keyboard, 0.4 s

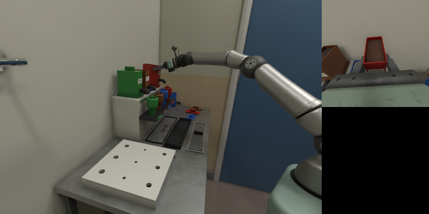R -25 80 1040, -90 33 29, 30 0 95, 56. Base. Camera 437, 1 31 95, 100 -3 0

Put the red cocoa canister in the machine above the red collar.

> a1 f11 w1 x10
